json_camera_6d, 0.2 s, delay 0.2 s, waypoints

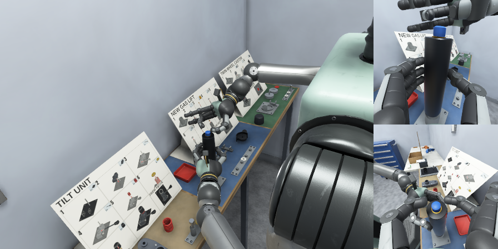R 72 18 938, -62 71 -34, -71 -32 63, 30, tips 0 -25 128, 23 102 130, 0 23 131, -23 102 130. L 88 100 988, 7 -56 83, 99 -5 -12, 43, tips 0 31 144, 23 -29 146, 0 -29 146, -23 -29 146. Base. Camera 828, -12 -83 -54
{"right": {"position": [0.072, 0.018, 0.938], "rotation": [-0.339, -0.629, -0.699, -0.710, -0.316, 0.629], "gripper": 0.030, "thumb": [0.000, -0.025, 0.128], "index": [0.023, 0.102, 0.130], "middle": [0.000, 0.023, 0.131], "ring": [-0.023, 0.102, 0.130]}, "left": {"position": [0.088, 0.100, 0.988], "rotation": [-0.113, -0.829, -0.547, 0.991, -0.053, -0.124], "gripper": 0.043, "thumb": [0.000, 0.031, 0.144], "index": [0.023, -0.029, 0.146], "middle": [0.000, -0.029, 0.146], "ring": [-0.023, -0.029, 0.146]}, "base": [0.000, 0.000, 0.000]}

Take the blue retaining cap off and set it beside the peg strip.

{"right": {"position": [0.073, 0.025, 0.943], "rotation": [-0.347, -0.626, -0.699, -0.709, -0.312, 0.632], "gripper": 0.030, "thumb": [0.000, -0.025, 0.129], "index": [0.023, 0.102, 0.129], "middle": [0.000, 0.022, 0.130], "ring": [-0.023, 0.102, 0.129]}, "left": {"position": [0.087, 0.101, 0.988], "rotation": [-0.113, -0.829, -0.547, 0.991, -0.053, -0.124], "gripper": 0.028, "thumb": [0.000, -0.010, 0.124], "index": [0.023, -0.005, 0.138], "middle": [0.000, -0.004, 0.138], "ring": [-0.023, -0.005, 0.138]}, "base": [0.000, 0.000, 0.000]}
